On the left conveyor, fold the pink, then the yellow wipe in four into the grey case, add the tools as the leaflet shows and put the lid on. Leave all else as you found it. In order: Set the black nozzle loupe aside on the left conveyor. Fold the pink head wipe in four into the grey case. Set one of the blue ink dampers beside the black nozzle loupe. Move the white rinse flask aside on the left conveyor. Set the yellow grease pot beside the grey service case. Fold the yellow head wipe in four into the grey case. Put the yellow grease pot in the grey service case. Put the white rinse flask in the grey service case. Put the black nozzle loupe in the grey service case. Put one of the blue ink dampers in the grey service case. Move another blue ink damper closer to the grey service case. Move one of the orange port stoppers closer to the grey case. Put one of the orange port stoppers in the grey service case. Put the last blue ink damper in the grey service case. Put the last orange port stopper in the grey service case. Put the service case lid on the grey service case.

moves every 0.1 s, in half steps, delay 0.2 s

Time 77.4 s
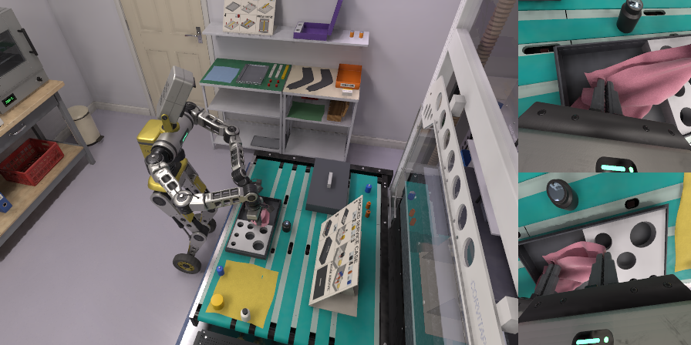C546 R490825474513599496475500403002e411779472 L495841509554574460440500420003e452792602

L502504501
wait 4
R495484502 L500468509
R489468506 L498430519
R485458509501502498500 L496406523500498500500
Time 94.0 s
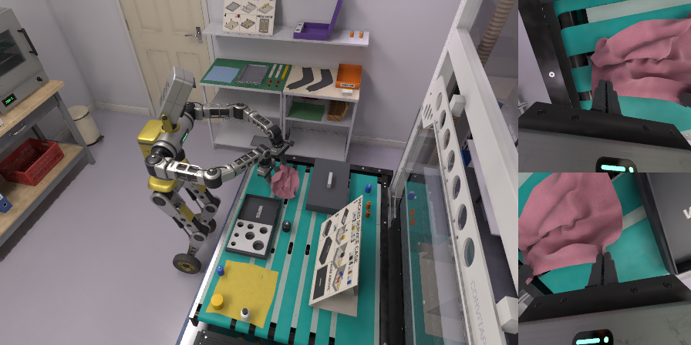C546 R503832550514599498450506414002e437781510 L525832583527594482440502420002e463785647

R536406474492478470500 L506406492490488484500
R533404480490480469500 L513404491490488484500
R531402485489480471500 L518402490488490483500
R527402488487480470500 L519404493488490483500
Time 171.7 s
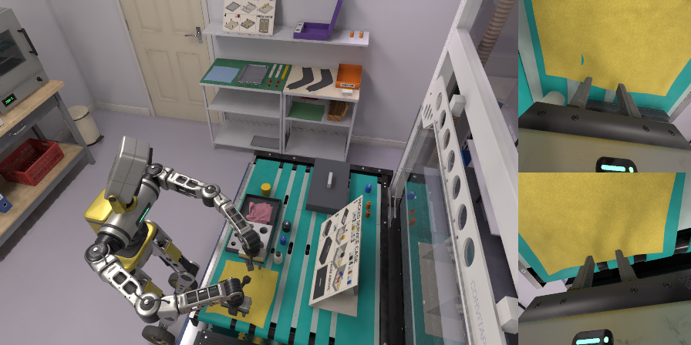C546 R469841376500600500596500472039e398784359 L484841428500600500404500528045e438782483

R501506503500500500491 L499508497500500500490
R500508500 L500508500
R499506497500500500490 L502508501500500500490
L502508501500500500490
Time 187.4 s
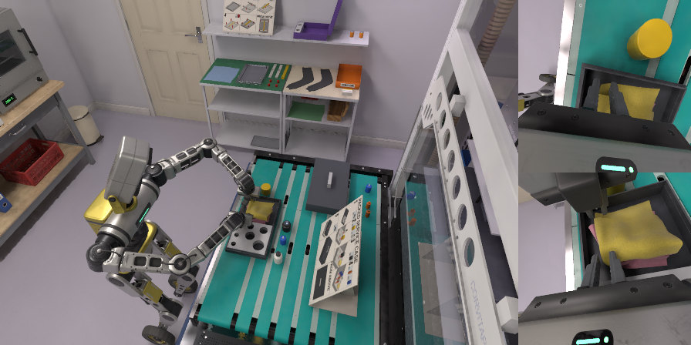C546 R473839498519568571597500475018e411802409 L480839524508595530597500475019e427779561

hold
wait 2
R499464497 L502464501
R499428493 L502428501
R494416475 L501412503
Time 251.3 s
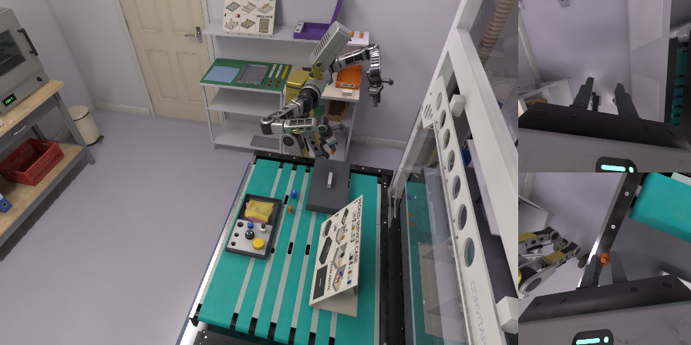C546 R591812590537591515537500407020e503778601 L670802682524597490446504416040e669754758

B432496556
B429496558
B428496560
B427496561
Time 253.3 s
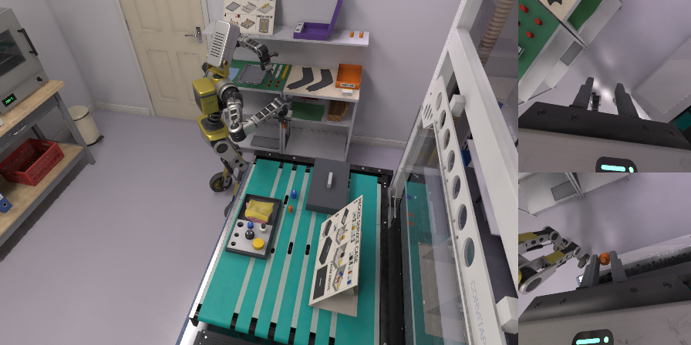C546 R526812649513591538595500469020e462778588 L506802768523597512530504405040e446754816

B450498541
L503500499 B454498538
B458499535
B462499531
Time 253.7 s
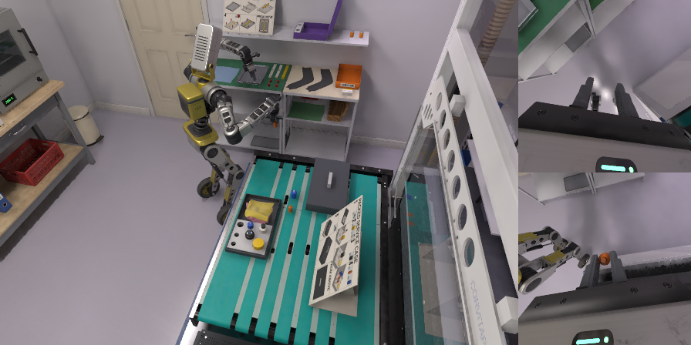C546 R512812653507591540598500482020e457778583 L476802768521597515542504409040e411754808

R500500500 B466499528
B471499524
R501500498 B476500520
B480500516
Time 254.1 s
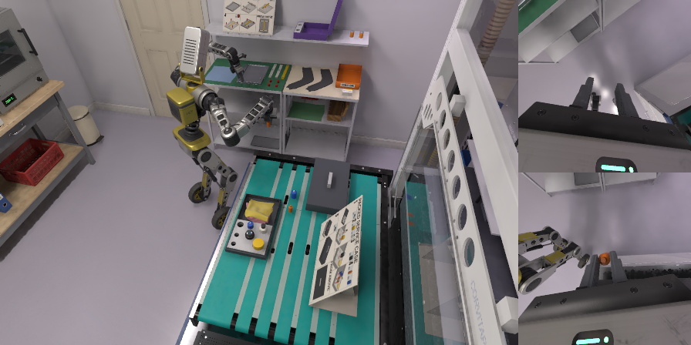C546 R502812654503591540600500491020e454778579 L455802765520597517551505414040e387754798

L503502499 B485500513
L501500498 B489500509
hold
R500500500 B496500499
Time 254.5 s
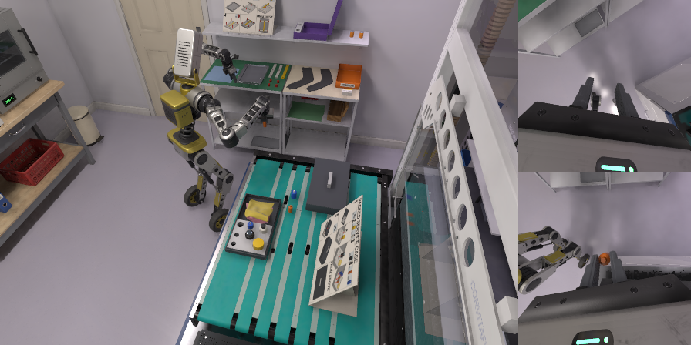C546 R497812654501591541600500497020e452778577 L444802762519597518555505417040e374754792

B492500493
B484500486
B475500478
L499498497 B467501470
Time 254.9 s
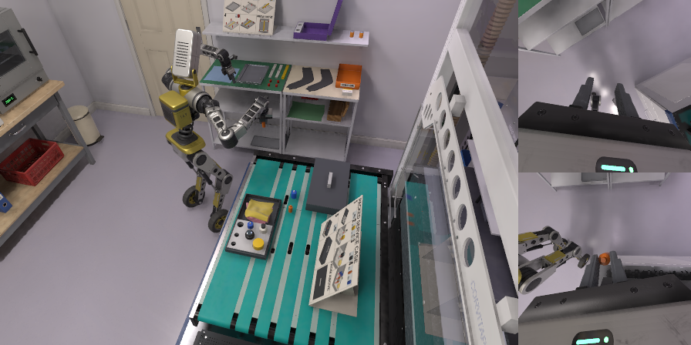C546 R495812652501592540600500497020e450778575 L443803761519597518555505417040e372754790

R499500497 B459502463
L501500498 B452502457
B446502452
L499500497 B441502447
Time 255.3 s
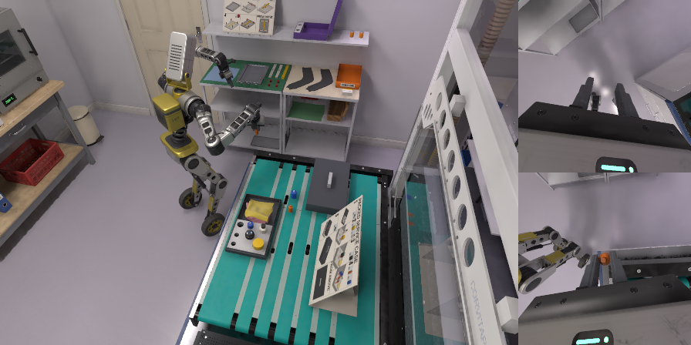C546 R483812633505591540599500488020e431778560 L440802746520597516548505412040e372754781

B436503443
R498498499 B433504440
B431504437
B430504436
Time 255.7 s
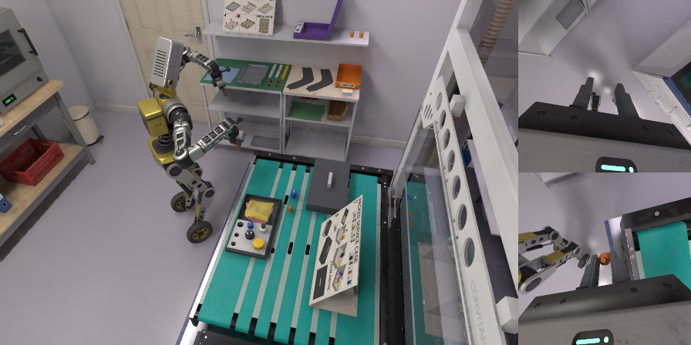C546 R455812601511591539596500473020e393778537 L430803719522597513534505406040e369754764

R500500500 B429504436
B429505437
B431504438
B435504440
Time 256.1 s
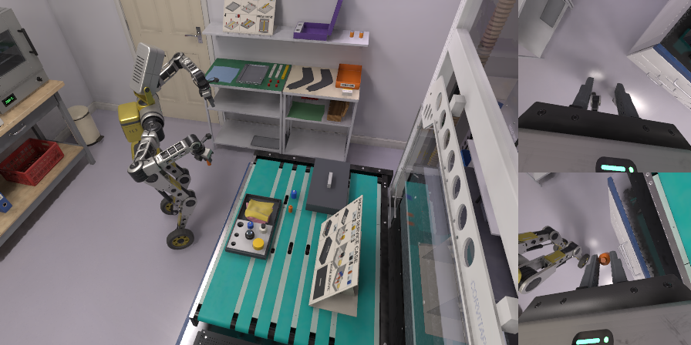C546 R415812568518591536589500455020e342778518 L413802689524597508515505401040e362754745

B439503444
B443503449
B449502454
B455502459
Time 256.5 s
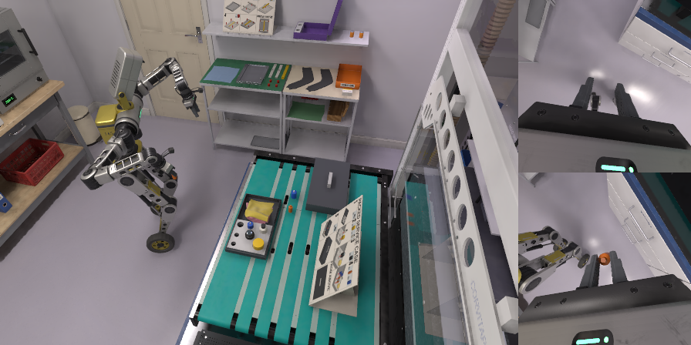C546 R372812545525591533580500440020e291778509 L392802664526597504497505400040e352754729

B463501466
B470501473
B478500480
R504502502 B487500488
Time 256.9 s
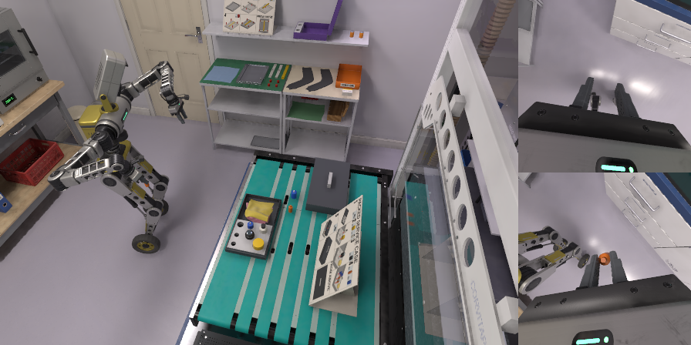C546 R340812534529591529572500430020e256778508 L375802649526597501485505401040e343754719

L501500503 B496500495
B504500494
B512500486
B520499475
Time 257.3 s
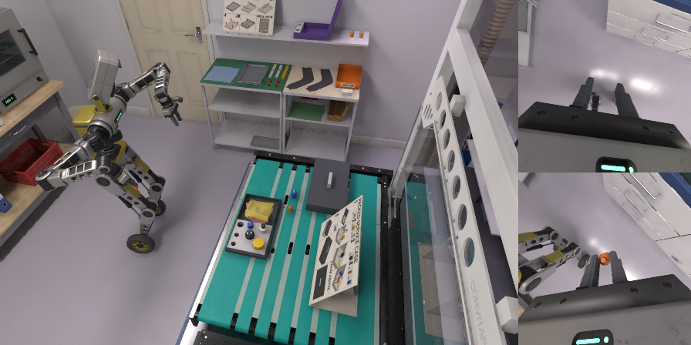C546 R330812531530591528569500427020e244778509 L369802645526597500481505402040e340754716

R501500498 L503502497 B528499464
L503502497 B536499455
B542498447
B548497440
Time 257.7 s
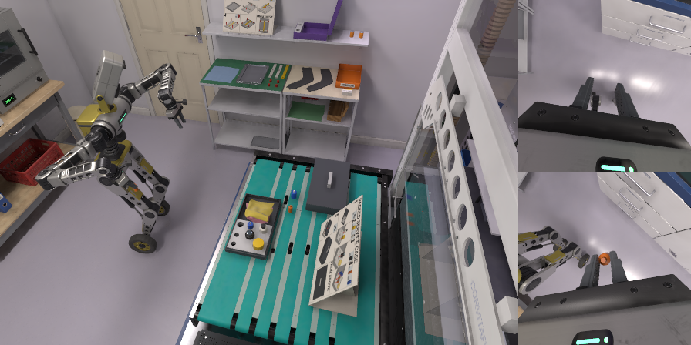C546 R331812526531591526564500423020e244778509 L378802637526597498474505404040e354754710

B552497434
R498502499 B557496429
L501500498 B560496424
B563495421
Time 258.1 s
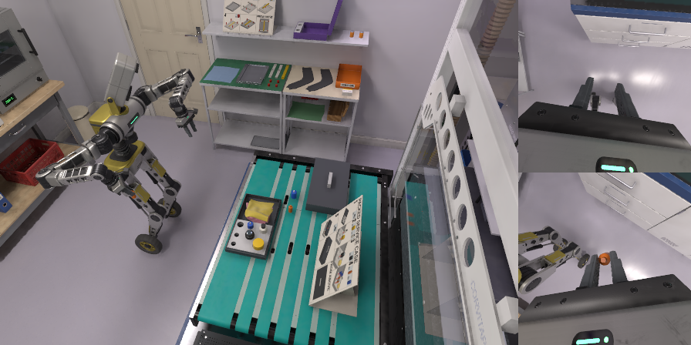C546 R331812513535591520549500413020e242778512 L397802615525597493458505410040e386754690

R501500498 B564495419
B564495419
B563496420
B562496422
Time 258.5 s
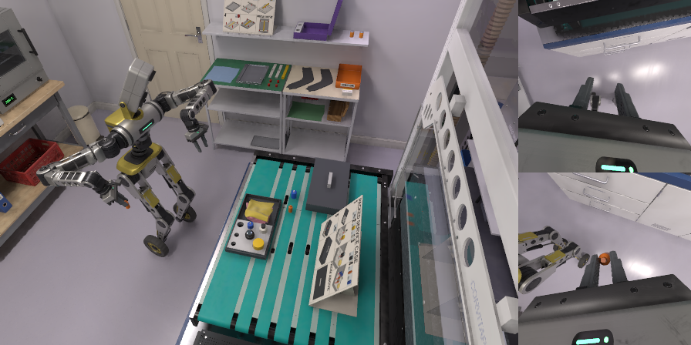C546 R328812497539591511527500404020e241778516 L415802579523597488438505422040e422754656

B559496426
B555496431
B550497437
B545497443
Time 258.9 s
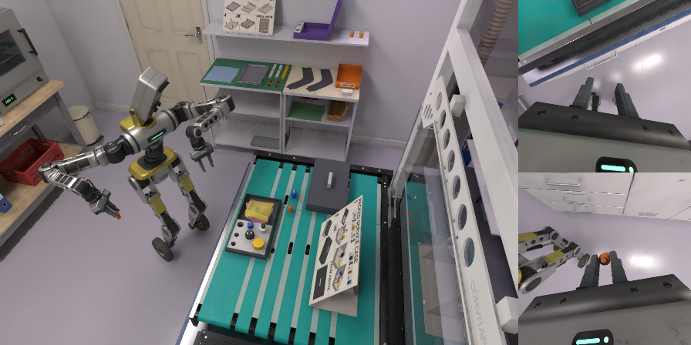C546 R321812481540591502504500400020e241778521 L425802541519597483421505439040e449754614

B538498451
R500500500 L499500502 B531499460
B524500470
L500498504 B517500480
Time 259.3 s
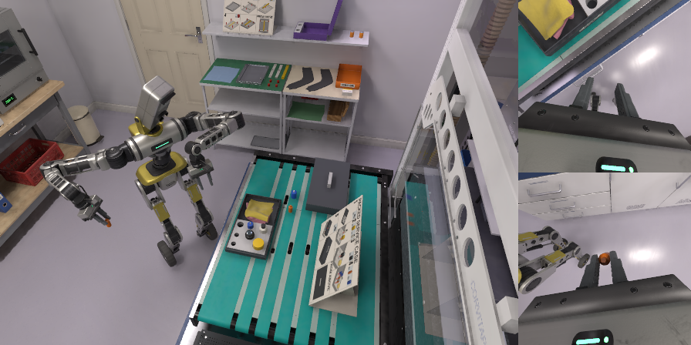C546 R313812471540591495487500401020e241778524 L426802512516597480412505453040e463754579

B509500490
R502500501 L501498503
hold
hold
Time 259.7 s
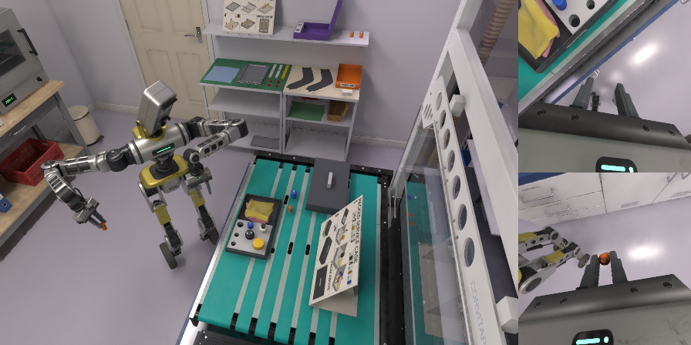C546 R310812467540591492480500402020e242778524 L426802501514597479409505459040e467754566

hold
hold
B505500500
B518500499
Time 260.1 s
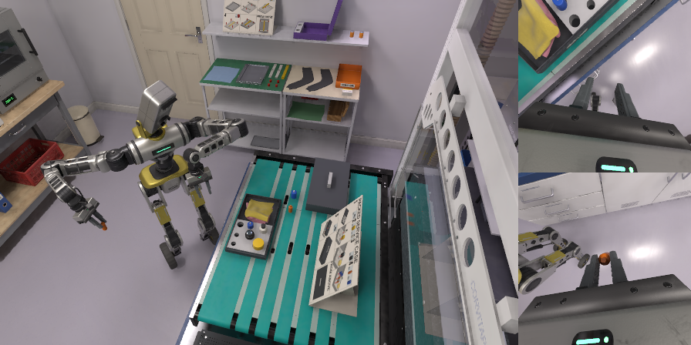C546 R310812467540591492480500402020e242778524 L426802501514597479409505459040e467754566

B531500499
B536500499
B529500499
hold
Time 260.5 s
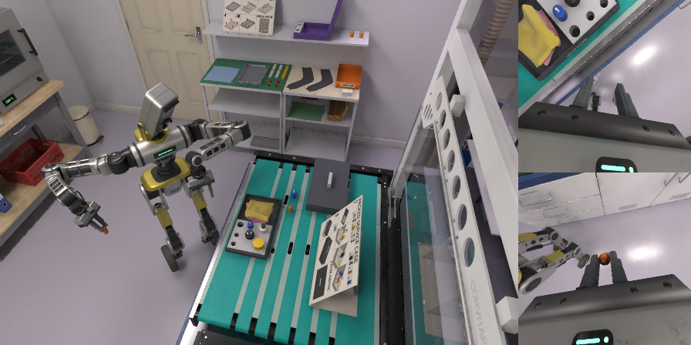C546 R315812460540591492480500402020e245778519 L431802494515597478409505459040e470754560

hold
hold
hold
hold
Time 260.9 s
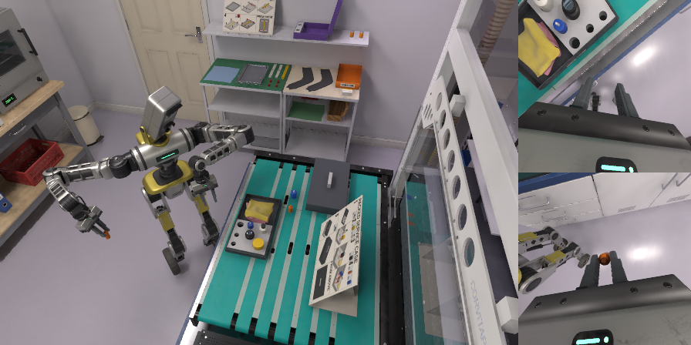C546 R317812456540591492480500402020e249778513 L433802489514597479409505459040e475754554

hold
hold
R523466502 L535500525
R551440503500502500500 L573500548
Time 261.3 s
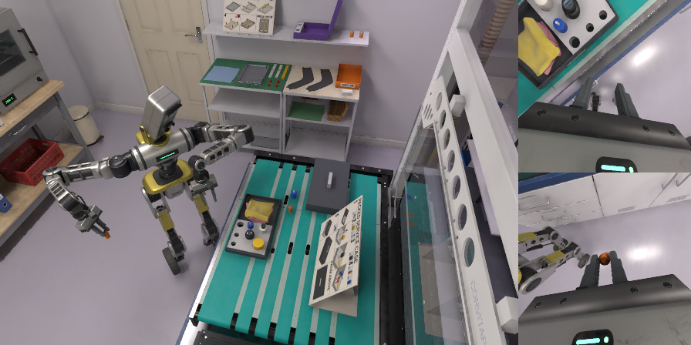C546 R317812456540591492480500402020e249778513 L433802490514597479409505459040e474754554

R582452509 L592500559
R600482508 L587500559
R607498507500502500500 L584500558
R610500508 L586500557
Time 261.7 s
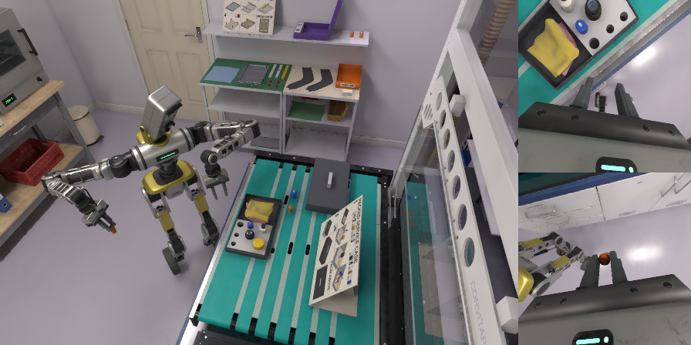C546 R330803457539592492479500402020e252777503 L448802499514597478409504459040e481757566

R612500509 L588500558
R610500508501502498500 L581500554e510518584
R610500508 L551500534
R610500508498502499500e595494422 L517500512
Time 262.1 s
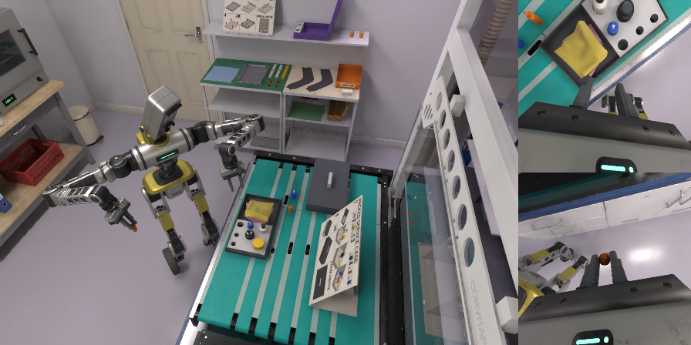C546 R354803459539592491478500402020e264777482 L466802512514597478409504460040e487762586

R609500506498502499500
R609498508
R610500510501502498500 L500500500
R609500508
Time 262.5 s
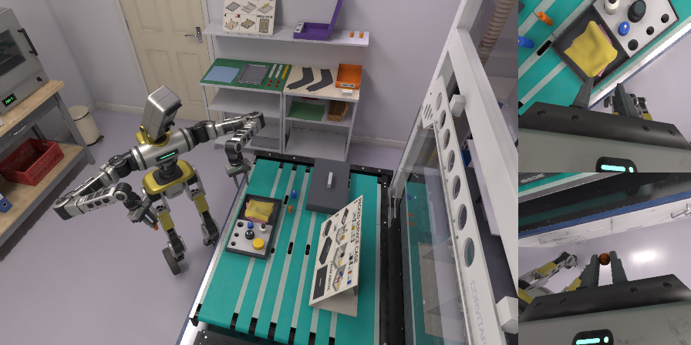C546 R378803461539592491477500403020e285776465 L470802515514597478409504460040e488763593

R609500508498502499500
R609500508498502499500
R610500508e609486492
R609500506501502498500e603484501
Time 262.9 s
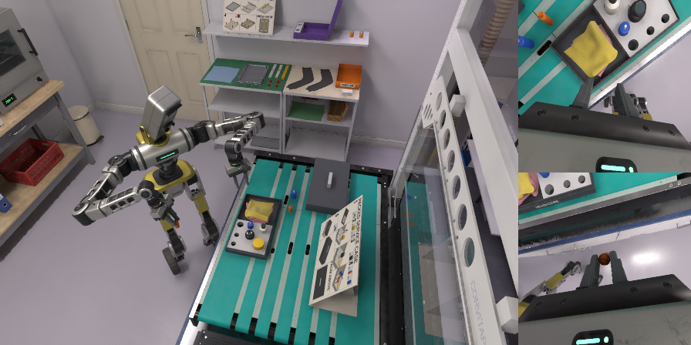C546 R401803463539592490475500403020e309775456 L470802515515597478409505459040e488763593

R609498506
R609498508498502499500
R609500508498502499500
R609500506
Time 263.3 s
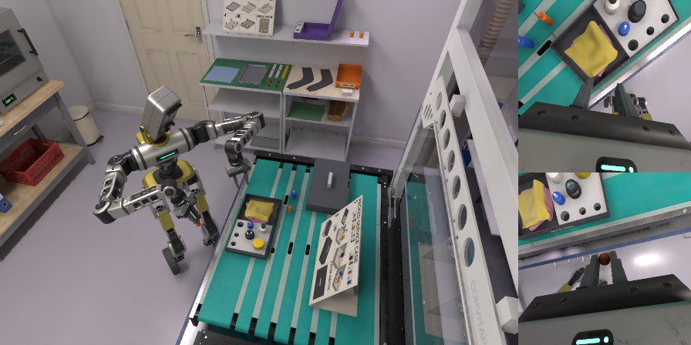C546 R425803465539592490474501403020e333772456 L470802515515597478409505459040e488763593

R609498506
R608502505499502497500
R599522505
R582548502498502499500
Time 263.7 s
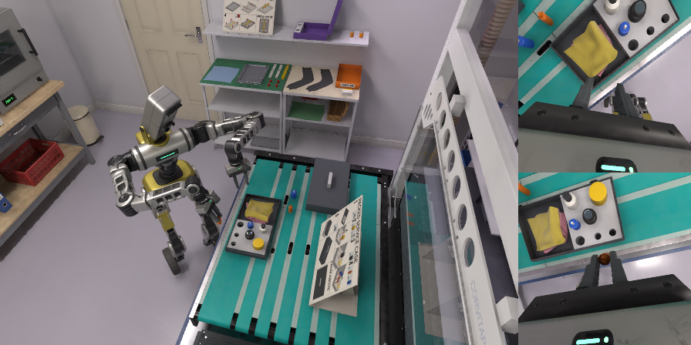C546 R449803467539592490473500404020e355770464 L470802515515597478409505459040e488763593

R548574500
R517590497
R502586495501500498500
R499570497
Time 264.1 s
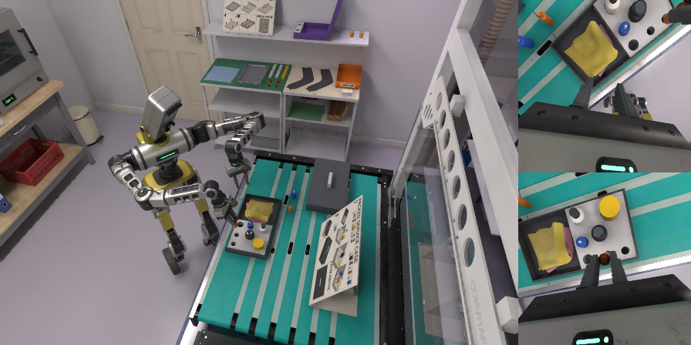C546 R463815468538592488472499404020e370773473 L470802515514597478409505459040e488763593

R498540499
R499514497
hold
hold
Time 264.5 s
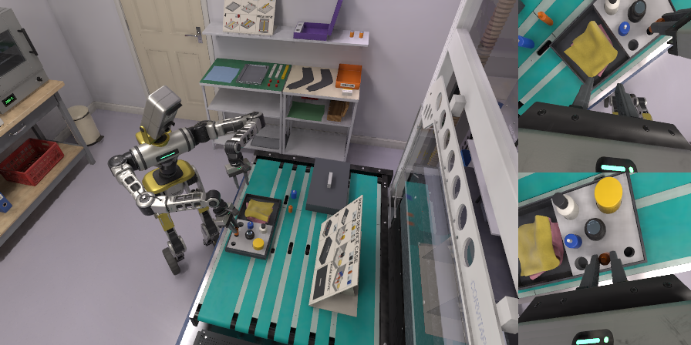C546 R463827468539591489472500404020e370781473 L470802515514597478409505459040e488763593

R500514500
R502528501
R502536501
R500534500
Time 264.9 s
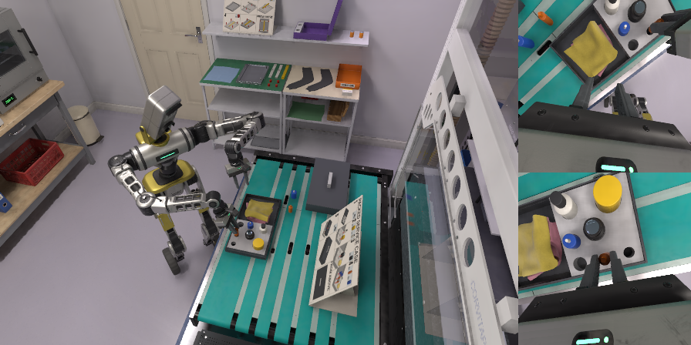C546 R463829467539591489472500404020e370782473 L470802515514597478409505459040e488763593

R500540500
R503532497502500501515
R500506500500500500511
hold
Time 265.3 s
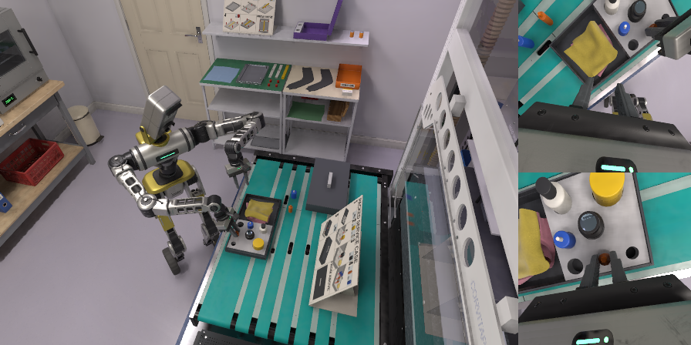C546 R463835467539591489472500404025e370785473 L470802515514597479409505459040e488763593

R500500500
hold
hold
hold
hold
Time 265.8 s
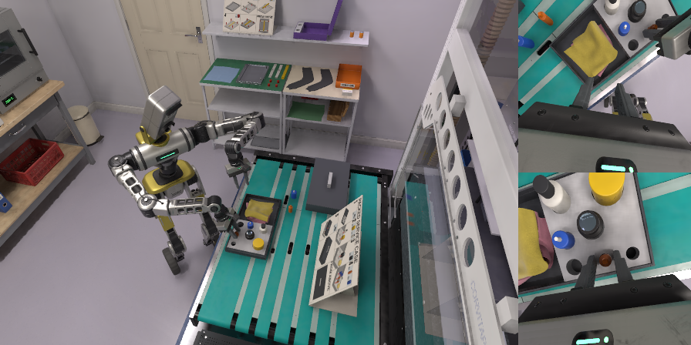C546 R463836468539591489472500404031e370786473 L470802515514597478409505459040e488763593

R500456500 L542498510504500502514
R498414499500502500500 L581498519506500505500
R486398498501506503500 L600498528508500506500
R465412495503510503500 L598498527510500507500
R434438485502514505500 L597496524510500507500
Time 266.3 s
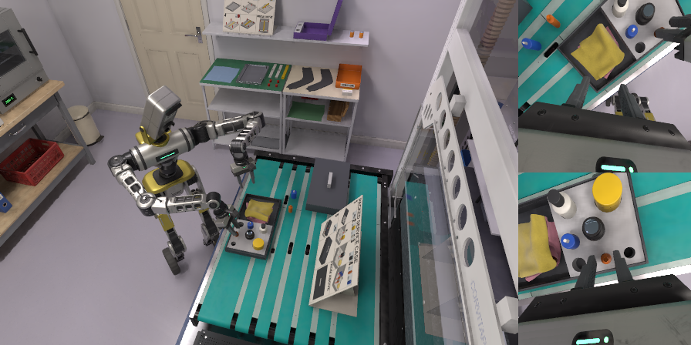C546 R463827467539591488471500404031e370781473 L479802517513597481409504460054e488765596

R411466479502516505500 L597496524509500504500
R400482479504516506500 L597496524509500504500
R395486479504516506500 L597496524509500504500
R395488479504516506500 L597496524509500504500e499488478
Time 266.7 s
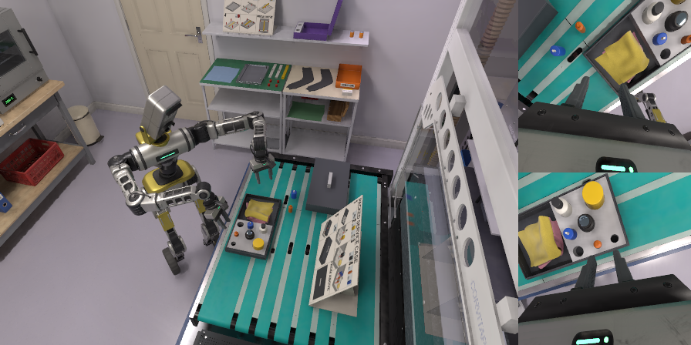C546 R451813465535593486462500407031e360773466 L500801522508599488408502460054e488767598

R395490479503516508500 L597498524509500504500
R395490481503516508500 L597504524509500504500
R395488481502516505500 L589518521509500504500
R395488479502516505500 L563550516508500501500
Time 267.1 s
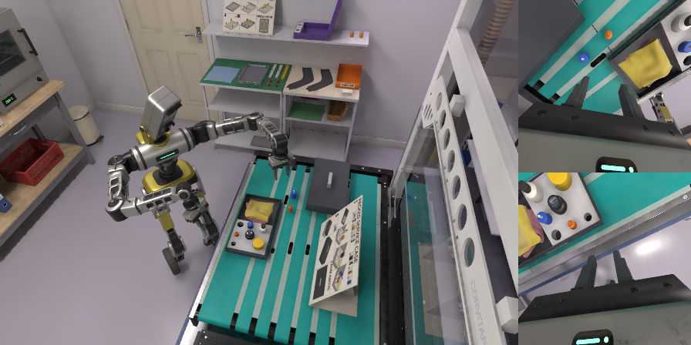C546 R428809460529594484452500413031e342772458 L521800528503600494408500460054e488765593

R395488479501516507500 L533580509506500501500
R395488479501516507500 L514598504
R395488479501518507500 L504594500
R395490479502518505500 L499558497
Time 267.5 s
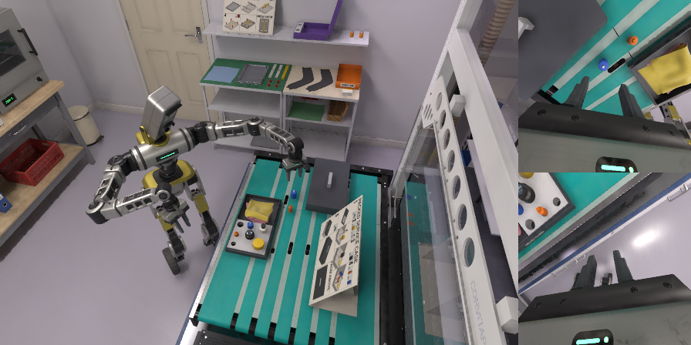C546 R406807456524595481442499419031e323772456 L534811531500600500408500460054e488768586

R395488479502516505500 L498520499
R395488479501516507500
R403488482499514506500
R440492488
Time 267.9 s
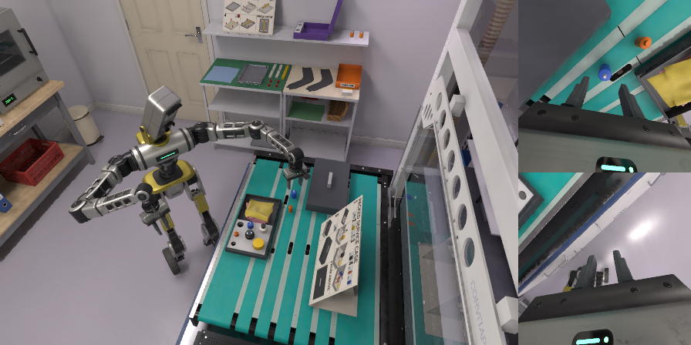C546 R384804451518596479432497427031e305772458 L535824531500600500408500460054e489773587

hold
R500502500502502501500
hold
hold
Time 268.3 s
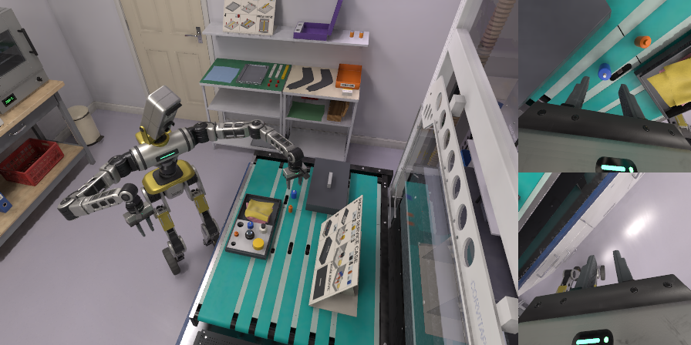C546 R370802449515596478428495431031e294772461 L535823532500600500408500460054e489773587

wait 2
R501500498
hold
R501500498
hold
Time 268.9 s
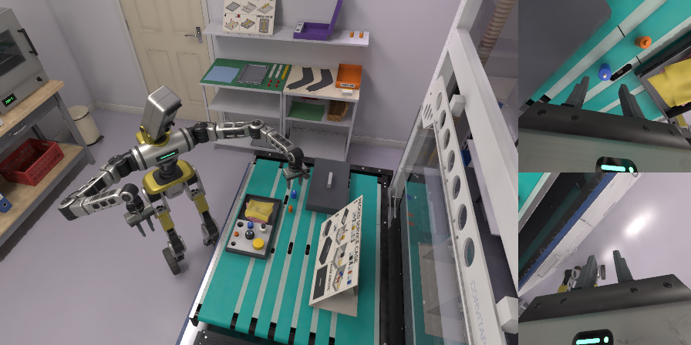C546 R370802449514597479427496432031e294772461 L535824532500600500408500460054e489773587

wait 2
L501532498
L501562498
L500568500
L500554500
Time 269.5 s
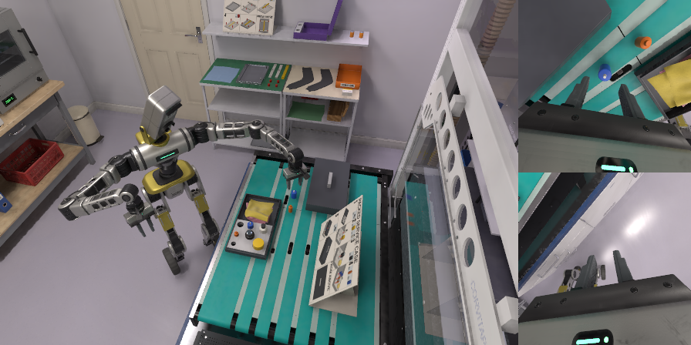C546 R370802448514597479427496432031e294772461 L535826531500600500408500460054e489774587

L498534499
L498518499500500500471
L500506500
L500502500
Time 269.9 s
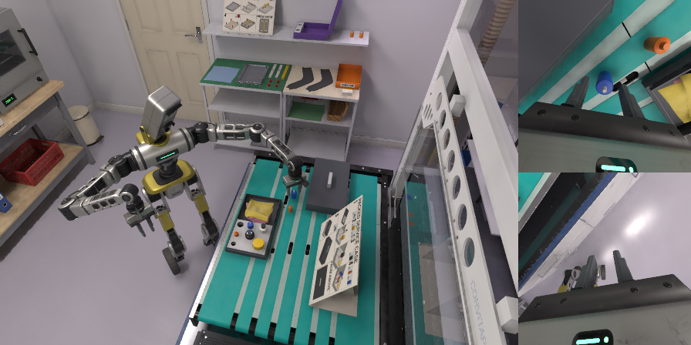C546 R370802448514597479427496432031e294772461 L535838531500600500408500460054e489778587

hold
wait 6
L499500502
hold
hold
